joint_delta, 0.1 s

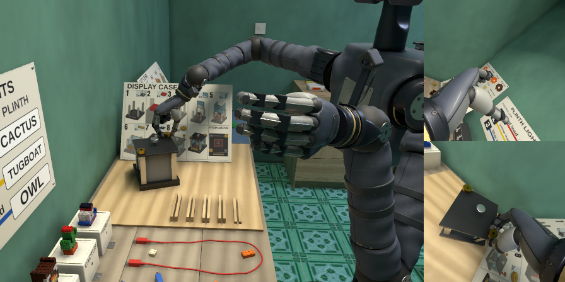R joints 99 67 -109 106 60 -53 55, 571 -345 152, -1 0 -100, 100 -8 -1, 17, tips 14 31 124, 23 64 125, 6 63 125, -10 42 56, -22 42 51. L joints 24 19 16 140 -1 -64 95, 516 363 481, 95 -28 14, -25 -95 -22, 96, tips 15 12 123, 21 -106 124, 4 -106 125, -13 -107 122, -28 -104 102. Torso joints 696. Base. Camera 643 765 608, -19 -90 -40, -98 19 3

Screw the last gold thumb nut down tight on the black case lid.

R481436523506427310798485t504512497i499493498m500495498r500500500l500500500 L499500501499501501500500
